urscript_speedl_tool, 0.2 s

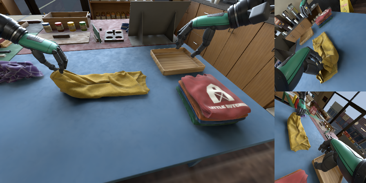R 184 184 404, -20 97 16, -78 -26 57, 46, tips 15 17 125, 21 77 126, 4 77 126, -13 77 122, -28 79 109. L -308 275 387, 7 100 0, -98 7 -19, 0, tips 15 -43 122, 21 -57 125, 4 -55 124, -13 -52 121, -28 -54 109. Base. Head -6 30. Camera 379, 2 71 71, 100 -3 0

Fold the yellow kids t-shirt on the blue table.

speedl(in_tool([0.000, 0.000, 0.000, 0.00, 0.00, 0.00]), a=5) # right
rq_move(134) # right
set_thumb([0.000, 0.000, 0.000]) # right
set_index([0.000, 0.000, 0.000]) # right
set_middle([0.000, 0.000, 0.000]) # right
set_ring([0.000, 0.000, 0.000]) # right
set_little([0.000, 0.000, 0.000]) # right
speedl(in_tool([0.003, -0.075, -0.085, -0.05, 0.03, -0.01]), a=5) # left
rq_move(255) # left
set_thumb([0.000, 0.000, 0.000]) # left
set_index([0.000, 0.000, 0.000]) # left
set_middle([0.000, 0.000, 0.000]) # left
set_ring([0.000, 0.000, 0.000]) # left
set_little([0.000, 0.000, 0.000]) # left
set_base([0.000, 0.000, 0.00])
set_head([0.00, 0.00])
